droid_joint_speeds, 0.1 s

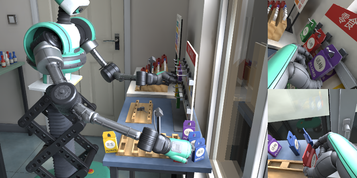R joints 44 45 -27 45 110 -53 -16, 617 -389 53, 9 74 -66, 99 -13 -2, 30, tips 15 15 124, 15 77 125, 7 44 70, -10 41 62, -21 39 56. L joints 42 -1 -52 80 -52 -96 158, 621 49 196, 97 3 -26, 3 -100 -2, 39, tips 15 -10 125, 14 -84 126, 6 -44 68, -10 -41 61, -22 -40 54. Torso joints 255. Base. Camera 528 -1213 583, -11 94 -33, 99 11 0

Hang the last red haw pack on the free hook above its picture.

[-0.04, 0.12, 0.00, 0.24, -0.03, 0.01, 0.20, 0.84, 0.000, 0.000, 0.000, 0.000, 0.000, 0.000, 0.000, 0.000, -0.015, 0.001, -0.001, -0.015, -0.004, 0.003, -0.016, -0.13, 0.13, -0.03, 0.35, 0.00, -0.05, -0.13, 0.58, 0.000, 0.000, 0.000, 0.000, 0.000, 0.000, 0.000, -0.001, 0.010, 0.000, 0.000, 0.000, 0.000, 0.000, 0.000, 0.000, 0.000, 0.000, 0.00]
